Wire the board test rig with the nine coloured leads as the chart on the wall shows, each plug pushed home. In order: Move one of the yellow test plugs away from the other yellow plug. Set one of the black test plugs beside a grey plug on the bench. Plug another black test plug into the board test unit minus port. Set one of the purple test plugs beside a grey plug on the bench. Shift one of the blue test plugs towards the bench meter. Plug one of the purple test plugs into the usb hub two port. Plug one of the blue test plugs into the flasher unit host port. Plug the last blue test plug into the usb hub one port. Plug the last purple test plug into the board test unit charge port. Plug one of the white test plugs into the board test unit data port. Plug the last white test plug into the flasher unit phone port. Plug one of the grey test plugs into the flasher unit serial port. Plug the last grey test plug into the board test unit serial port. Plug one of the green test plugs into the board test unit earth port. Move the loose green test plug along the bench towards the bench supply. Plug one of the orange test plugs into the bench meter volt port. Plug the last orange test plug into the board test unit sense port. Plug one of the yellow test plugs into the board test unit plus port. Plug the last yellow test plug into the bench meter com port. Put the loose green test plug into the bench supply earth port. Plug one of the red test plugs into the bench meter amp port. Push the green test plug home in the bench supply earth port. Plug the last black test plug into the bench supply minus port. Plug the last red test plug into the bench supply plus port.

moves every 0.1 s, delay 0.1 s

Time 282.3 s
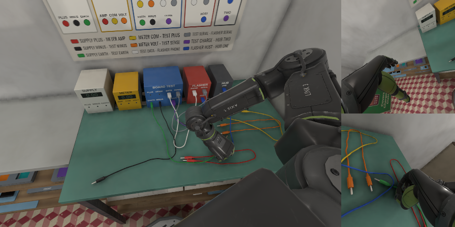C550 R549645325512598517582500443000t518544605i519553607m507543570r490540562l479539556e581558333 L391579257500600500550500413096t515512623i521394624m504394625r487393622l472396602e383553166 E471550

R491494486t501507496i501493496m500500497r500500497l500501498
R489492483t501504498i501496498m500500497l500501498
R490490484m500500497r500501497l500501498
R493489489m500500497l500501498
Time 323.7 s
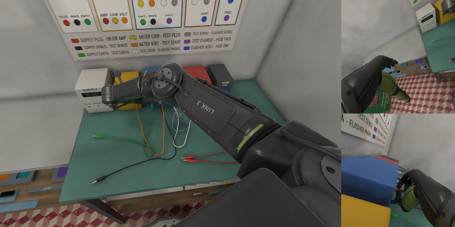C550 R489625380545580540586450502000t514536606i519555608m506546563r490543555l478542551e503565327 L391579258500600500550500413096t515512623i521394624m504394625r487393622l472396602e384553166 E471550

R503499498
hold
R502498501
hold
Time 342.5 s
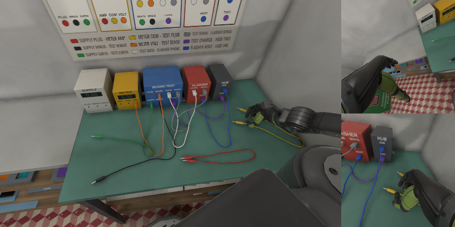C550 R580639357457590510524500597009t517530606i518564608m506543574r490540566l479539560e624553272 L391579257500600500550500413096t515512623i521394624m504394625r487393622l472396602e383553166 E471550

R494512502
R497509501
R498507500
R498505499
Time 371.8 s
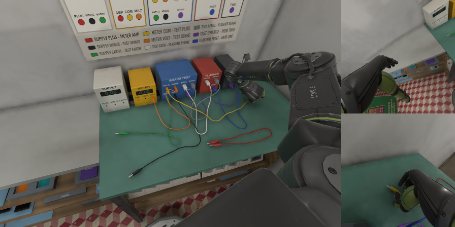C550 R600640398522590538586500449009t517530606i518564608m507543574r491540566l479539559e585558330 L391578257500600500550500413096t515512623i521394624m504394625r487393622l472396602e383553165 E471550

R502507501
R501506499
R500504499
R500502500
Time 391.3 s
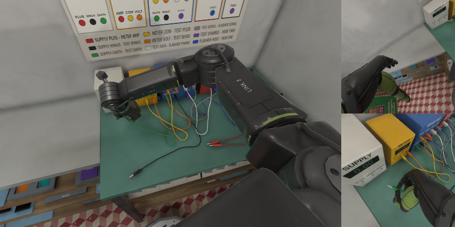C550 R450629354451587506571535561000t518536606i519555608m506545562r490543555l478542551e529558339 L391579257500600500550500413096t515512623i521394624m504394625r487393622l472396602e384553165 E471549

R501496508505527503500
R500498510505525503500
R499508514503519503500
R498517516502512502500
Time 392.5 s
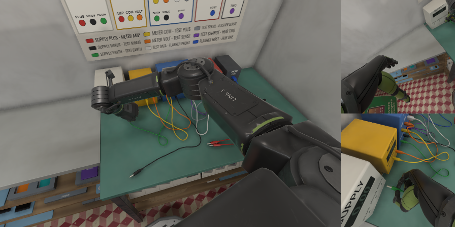C550 R449635365456583535589537525000t518535606i520555608m506545562r490543555l478542551e518565334 L391579257500600500550500413096t515512623i521394624m504394625r487393622l472396602e384553165 E471550

R500498503495499499500
R500498504494499499500
R500498503494499500500
R500498504496500500500
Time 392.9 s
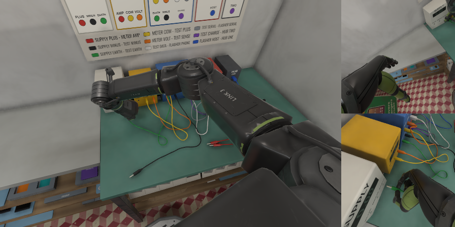C550 R448635366456585528590538523000t518535606i520555608m506545562r490543555l478542551e518565334 L391579257500600500550500413096t515512623i521394624m504394625r487393622l472396602e384553165 E471549

R500499506
hold
hold
hold
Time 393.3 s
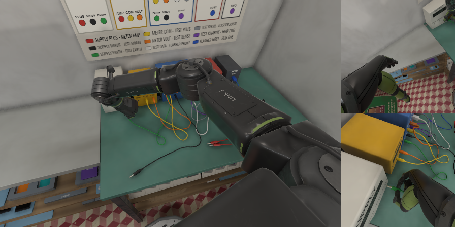C550 R448635368457586526590538522000t518535606i520555608m506545562r490543555l478542551e517565334 L391579257500600500550500413096t515512623i521394624m504394625r487393622l472396602e384553165 E471549

hold
R501498501499501500500
R500498502498502499500
R500499502
R500499503
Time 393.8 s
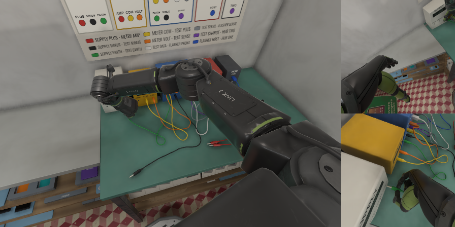C550 R448635368458587526590538520000t518535606i520555608m506545562r490543555l478542551e516565333 L391579257500600500550500413096t515512623i521394624m504394625r487393622l472396602e384553165 E471550

R500499504
R500498504
hold
Rt502509495
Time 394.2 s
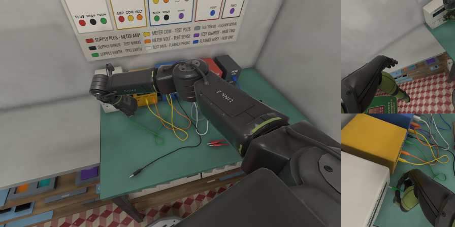C550 R447635370458587525590538520000t518535606i520555608m506545562r490543555l478542551e515565333 L391579257500600500550500413096t515512623i521394624m504394625r487393622l472396602e384553165 E471549

R501499501t503512493i501489493
Rt503510494i501490494
Rt503514492i502488492
R501499502501500500500t502511494i501489493
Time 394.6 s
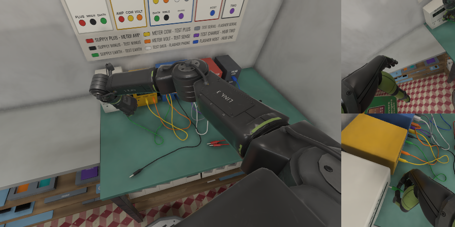C550 R447635370458587526590538520000t518535606i520555608m506545562r490543555l478542551e515565333 L391579257500600500550500413096t515512623i521394624m504394625r487393622l472396602e384553165 E471549

R500499504t501513492i499486490
R501500505t502511494i501489493
R500499506t503513493i501487491
R499499506t503515491i501485489
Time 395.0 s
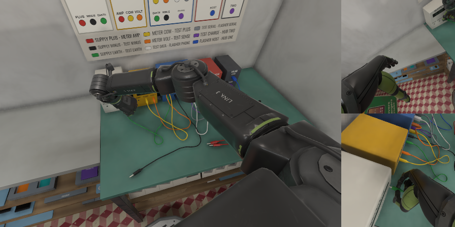C550 R447635371458587526590538520000t518536606i521556609m506545562r490543555l478542551e514565333 L391579257500600500550500413096t515512623i521394624m504394625r487393622l472396602e384553166 E471550

R499498506t503517490i500482487
R500499506t504519489i503482487
R500499507t504520488i504481487
R500499509501500501500
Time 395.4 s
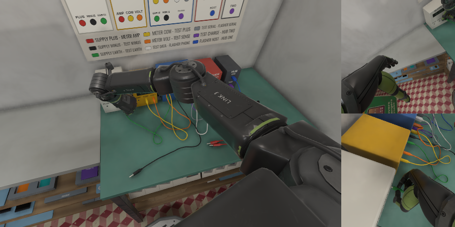C550 R446635373458587526590538521000t517536605i519556608m506545562r490543555l478542551e513565332 L391579258500600500550500413096t515512623i521394624m504394625r487393622l472396602e384553166 E471549

R500499510t505519488i504481486
hold
hold
R501499505
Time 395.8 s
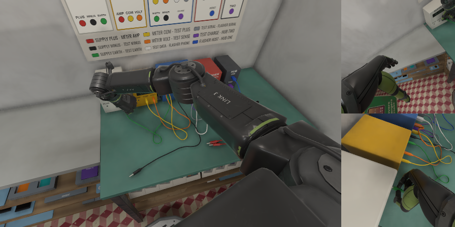C550 R445635374457586526590538521000t516536605i519556608m506545562r490543555l478542551e512566333 L391579258500600500550500413096t515512623i521394624m504394625r487393622l472396602e383553167 E471550

R503499502500500500500
R503499500
hold
R502499502
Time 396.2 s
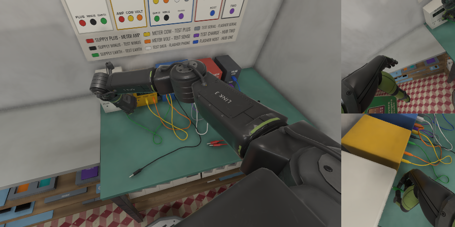C550 R446635373457586526590538521000t517536606i519556608m506545562r490543555l478542551e513565332 L391579258500600500550500413096t515512623i521394624m504394625r487393622l472396602e384553166 E471550

R502499503
hold
hold
hold
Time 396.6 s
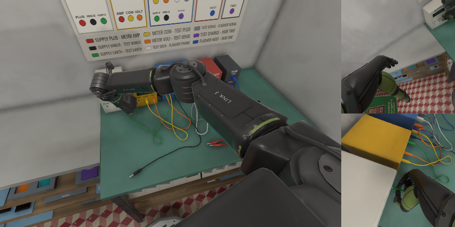C550 R446635373457587526590538521000t517536606i519556608m506545562r490543555l478542551e513565333 L391579258500600500550500413096t515512623i521394624m504394625r487393622l472396602e384553166 E471550

Rt503510495i502489494
Rt500501500i500499500
Rt500498500i500502500
R501500503t500495501i499504500
Rt501492500i499509499m500499503r500499502l500499501
Rt501492500i499508499m500499507r500496504l500500503
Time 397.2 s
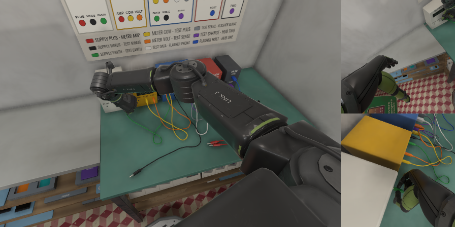C550 R446635374457586527590538521002t517534606i519558608m506545562r490543555l478542551e513565332 L391579257500600500550500413096t515512623i521394624m504394625r487393622l472396602e384553166 E471550

Rt500497500i499505500m500499509r500499505l500499503
Rt500501500m500499507r500499503l501498506
R503495498m500500505r500500506
R506490497i500499500l500500503
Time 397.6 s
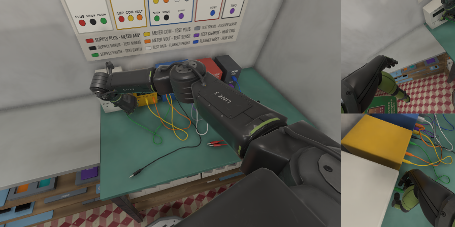C550 R446635373457587526590538521011t517528606i517565608m506543571r490541560l478540555e513565332 L391579257500600500550500413096t515512623i521394624m504394625r487393622l472396602e384553165 E471549

R508481492r500499505l500500502
R507471484m500500501r500500502
R513468477500497500500
R527474474498491498500l501500501
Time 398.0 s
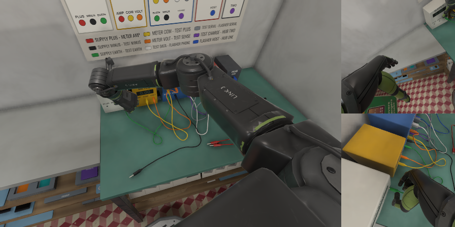C550 R448628369457586526590538521009t517530606i517565608m506543573r490540566l478539559e518561335 L391579257500600500550500413096t515512623i521394624m504394625r487393622l472396602e384553165 E471549

R541485476497485497500
R552495481496481497500
R558501484495478497500
R559504484495478496500
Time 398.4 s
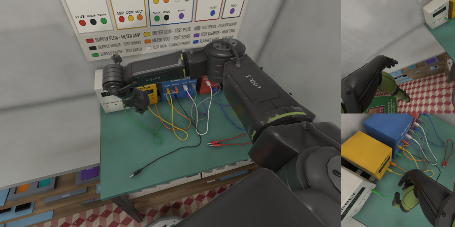C550 R465621359456589515585536538009t517530606i517565608m506543574r490540566l479539560e538555340 L391579257500600500550500413096t515512623i521394624m504394625r487393622l472396602e384553165 E471550

R558504484495478496500
R557503484496478497500
R558503484498479496500e561495485
R558504483499479496500e560496478
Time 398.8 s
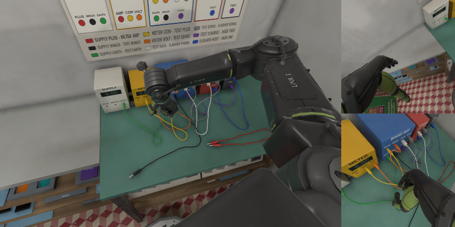C550 R490622352459591495570535562009t517530606i517565608m506543574r490540566l479539560e566553338 L391579257500600500550500413096t515512623i521394624m504394625r487393622l472396602e384553165 E471549

R557503483501480496500e561499471
R557503484503480496500e560500465
R557504484504480496500
R557503484506480497500
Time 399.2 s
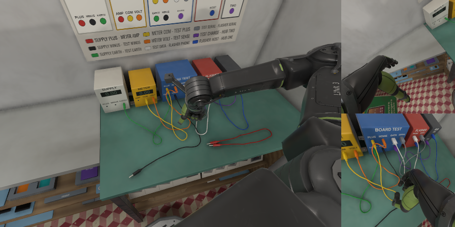C550 R515624345468593485549530582009t517530606i517565608m506543574r490540566l479539560e593552325 L391579257500600500550500413096t515512623i521394624m504394625r487393622l472396602e383553165 E471550

R557503483508480497500
R558503483510481497500
R558504483511481498500
R558503483512480499500e529494401
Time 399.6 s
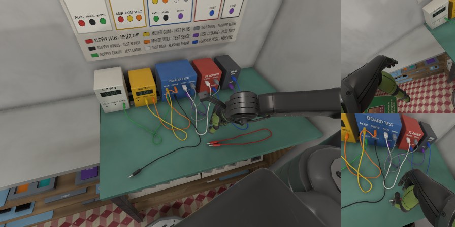C550 R541626338476596488522518596009t517530606i517565608m506543574r490540566l479539560e617554296 L391579257500600500550500413096t515512623i521394624m504394625r487393622l472396602e383553165 E471549

R552507485511482499500e515488416
R542514488509486499500e504488444
R527518493505490500500e500494472
R511517498e500503492
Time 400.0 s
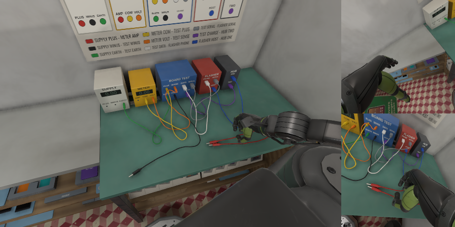C550 R563630333479598498496502600009t517530606i517565608m506543574r490540566l479539560e625550262 L391579258500600500550500413096t515512623i521394624m504394625r487393622l472396602e383553166 E471550

R502511501e500506501
R499504502e500504502
Re500500502
hold
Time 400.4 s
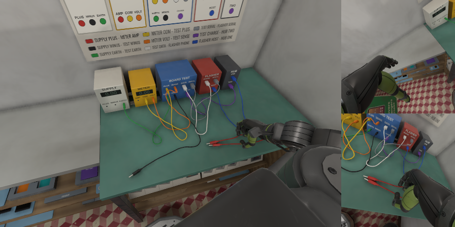C550 R566635332479598498492500600009t517530606i517565608m506543574r490540566l479539560e625551260 L391579257500600500550500413096t515512623i521394624m504394625r487393622l472396602e383553166 E471549

hold
R494507500
R489513499
R489515499
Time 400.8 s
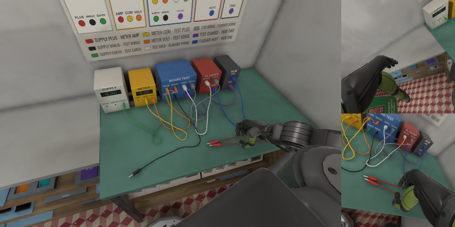C550 R565637332479598498492500600009t517530606i517565608m506543574r490540566l479539560e625552261 L391579258500600500550500413096t515512623i521394624m504394625r487393622l472396602e383553166 E471549

R491515499
R494513499
R497510499
R499507499e499510497
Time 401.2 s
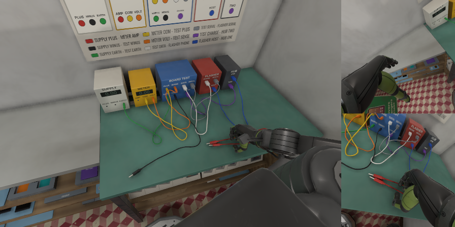C550 R562643331479598498492500600009t517530606i517565608m506543574r490540566l479539560e625559264 L391579257500600500550500413096t515512623i521394624m504394625r487393622l472396602e383553166 E471549

R499505500e499511494
R499503500e499507497
R500501500e500501500
R500501500500500500500e500500500
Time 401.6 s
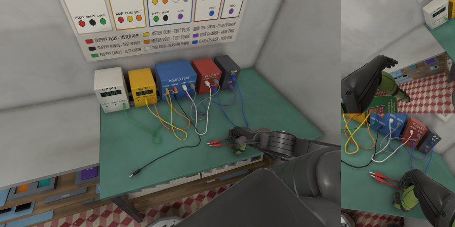C550 R561646331479598498492500600009t517530606i518564608m506543574r490540566l479539560e624562263 L391579258500600500550500413096t515512623i521394624m504394625r487393622l472396602e383553166 E471549

Rt500500501e500500500
hold
Rt500504501i500495500
Rt500505500
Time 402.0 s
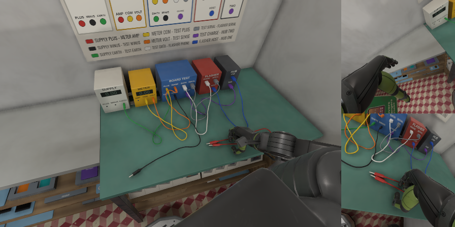C550 R561646331479598499492500600009t517530606i518564608m506543574r490540566l479539560e625562263 L391579258500600500550500413096t515512623i521394624m504394625r487393622l472396602e383553166 E471549

hold
Ri501495500
Ri501495500
Rt500501500i501495500
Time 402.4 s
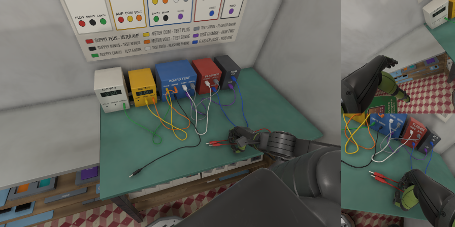C550 R561646331479598499492500600003t517534606i518560608m506543574r490540566l479539560e625562263 L391579257500600500550500413096t515512623i521394624m504394625r487393622l472396602e383553166 E471550

Rt500502500i500495500
Rt500503500i500495500
Ri500495499
Rt500503500i501495499
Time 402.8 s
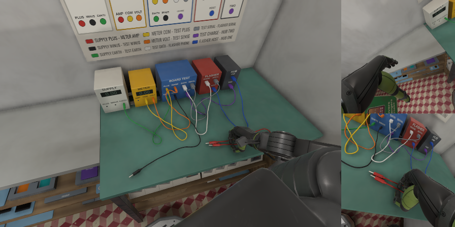C550 R561646331479598499492499600000t517536606i519556608m506543574r490540566l479539560e625562263 L391579257500600500550500413096t515512623i521394624m504394625r487393622l472396602e383553166 E471549

Ri501495499
Rt500503500
Rt500504500i500498499
Ri500500499
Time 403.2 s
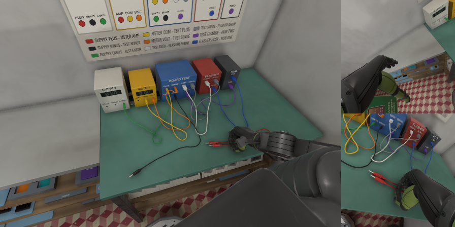C550 R561646331479598499492499600000t518538606i519552608m506543574r490540566l479539560e625562263 L391579257500600500550500413096t515512623i521394624m504394625r487393622l472396602e383553166 E471550

Rt500500499i500499499
Rt501504497i501494497m500500499r500500499l500500499
Rt501508495i502489494m500500497r500500497l500500497
Rt502512493i503487492
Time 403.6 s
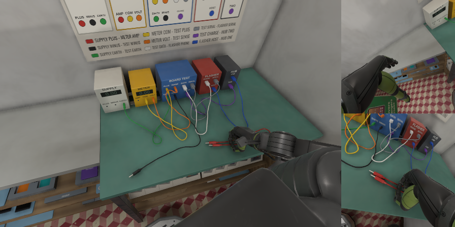C550 R561646331479598499492499600000t518539606i519553608m506543574r490540566l479539559e625562263 L391579258500600500550500413096t515512623i521394624m504394625r487393622l472396602e383553166 E471550

Rm500500497r500500497
R501498499m500500497r500500497l501501498
R503495500m500500497l501501498
R511494501t501510494i502490494m500500497r500500497l501501498
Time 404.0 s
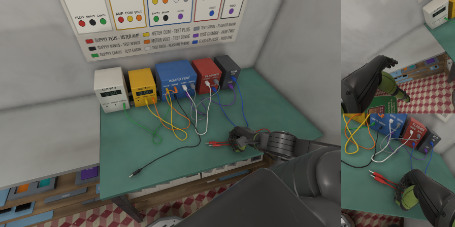C550 R562645331479598499492500600000t518539606i519552608m506543570r490540562l479540556e625562263 L391579257500600500550500413096t515512623i521394624m504394625r487393622l472396602e383553166 E471550

R518494502t501507496i502493496m500500497r500500497l500500498
R520493502t500506497i501494497m500500497l500500498
R518490501t500506497m500500497r500501497l500500498
R513489501m500500497l500501498
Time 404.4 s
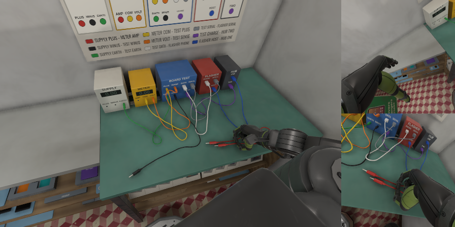C550 R568643331479598498492500600000t519539606i522552608m506543566r490540559l479540553e625556260 L391579257500600500550500413096t515512623i521394624m504394625r487393622l472396602e383553166 E471549

R507491501m500501498
R502494501r499501499l500501499
Rm500501499
Rr499501499
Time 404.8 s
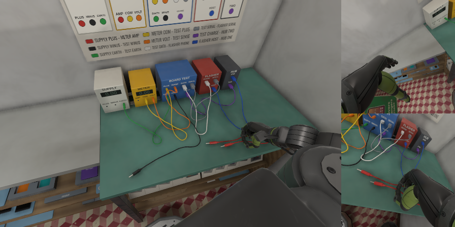C550 R572639332479598499492500600000t518539607i519552608m507544563r490541557l478541552e625550259 L391579257500600500550500413096t515512623i521394624m504394625r487393622l472396602e383553166 E471550

Rr500502499
hold
hold
R499500501
R498501501
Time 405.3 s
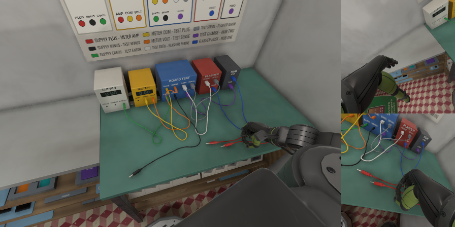C550 R572639332479598499492500600000t518539607i519552608m507545563r490543556l478542551e625550259 L391579257500600500550500413096t515512623i521394624m504394625r487393622l472396602e383553166 E471549

hold
hold
hold
hold
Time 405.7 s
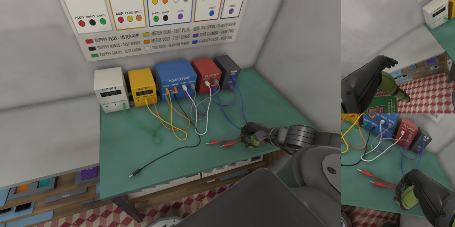C550 R572640332479598498492500600000t518539607i519552608m507545563r490543556l478542551e625551259 L391579257500600500550500413096t515512623i521394624m504394625r487393622l472396602e383553166 E471549

R507506501
R514514502e501506499
R511514502e500510495
R504510501e500511496
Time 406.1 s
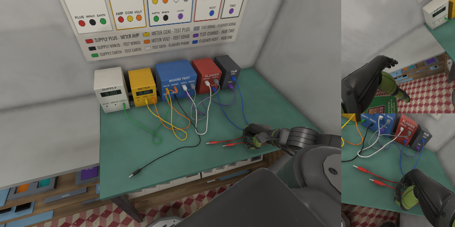C550 R575643332479598498492500600000t518539607i519552608m507545563r490543556l478542551e625552259 L391579257500600500550500413096t515512623i521394624m504394625r487393622l472396602e383553166 E471550

R500505500
hold
hold
hold
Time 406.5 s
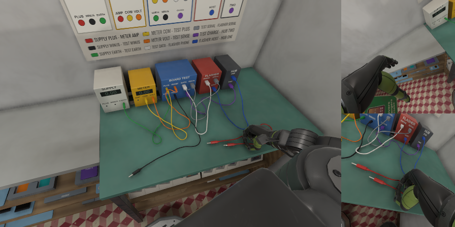C550 R576645332479598499492500600000t518539607i519552608m507545563r490543556l478542551e625554258 L391578257500600500550500413096t515512623i521394624m504394625r487393622l472396602e383553166 E471550

hold
Rt500501498i500500498m500500502r500499502l500499501
Rt500493500i499510499m500499507r500499504l501497503
Rt499487501i498517499r500496507l501498507
Rt499486501i498517500m500499509r500498508
Ri499510500
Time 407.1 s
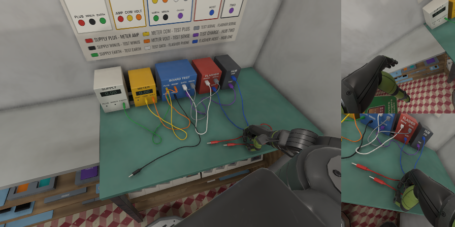C550 R576645332479598499492500600004t517533606i518560607m507544568r490541560l479539554e625554258 L391578257500600500550500413096t515512623i521394624m504394625r487393622l472396602e383553166 E471549

Rl500500502
hold
R499499500r500500501
R499495501l500500501
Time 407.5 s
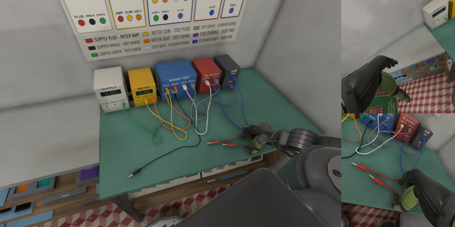C550 R576645332479598499492500600018t517524607i517570607m507543574r490540566l479539559e625554258 L391578257500600500550500413096t515512623i521394624m504394625r487393622l472396602e383553166 E471549

R500489501
R500480500
R500473500
R503469501
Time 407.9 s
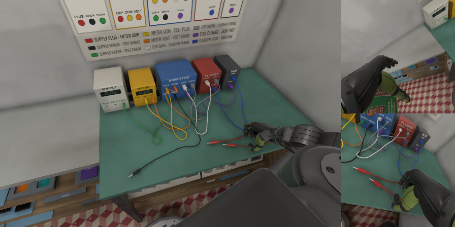C550 R576638332479598499492500600018t517524607i517570607m507543574r490540566l478539560e625550258 L391578257500600500550500413096t515512623i521394624m504394625r487393622l472396602e383553166 E471549

R506469501
R508475501
R507484501
R504492501
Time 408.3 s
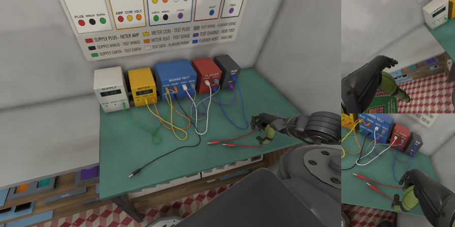C550 R579627333479598499493500600018t517524607i517570607m507543574r490540566l478539560e623536257 L391578257500600500550500413096t515512623i521394624m504394625r487393622l472396602e383553166 E471550

hold
hold
hold
R486502501500497503500t501505500i500495501
R471505502499493506500
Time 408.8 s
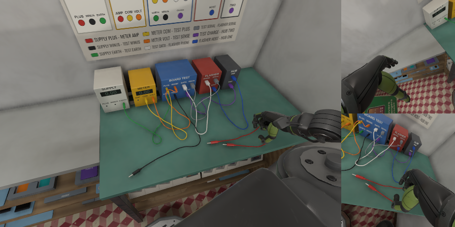C550 R579626333479598499493500600018t517524607i517570607m507543574r490540566l478539560e623533257 L391578257500600500550500413096t515512623i521394624m504394625r487393622l472396602e383553166 E471549

R458508504499491509500
R451510504498490512500i500498500
R451511504497489512500t500500499i501497498r500500499l500500499
R458513503497491510500t500501500i500499500r500500499l501500500
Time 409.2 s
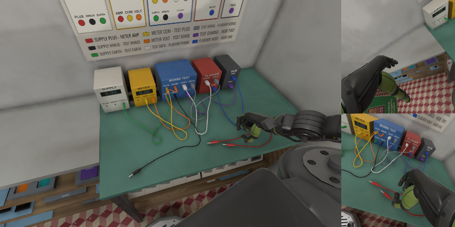C550 R562629333466594493480500598011t518529607i517566608m507543574r490540566l478539560e624539267 L391578257500600500550500413096t515512623i521394624m504394625r487393622l472396602e383553166 E471550

R475514502499495506500t500501498i501496498l500500499
R491512501500498502500t500501500i500501500r500500501l501500500
R499506499i500501500
R500501499t500499501
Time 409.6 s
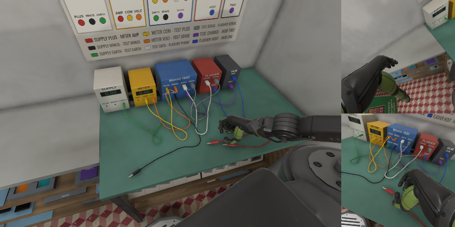C550 R550635334458590487471500596008t518530605i518563607m507543574r490540566l479539559e624546276 L391578257500600500550500413096t515512623i521394624m504394625r487393622l472396602e383553166 E471549

hold
hold
R495506499500499500500
R490513498500498500500
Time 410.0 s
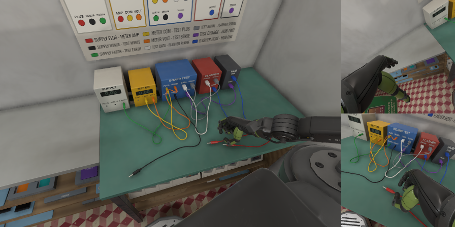C550 R550635334458590487471500596010t518529606i518565607m507543574r490540566l479539559e624547277 L391578257500600500550500413096t515512623i521394624m504394625r487393622l472396602e383553166 E471550

R488515498
R490515499500499501500
R494512499
R497509499
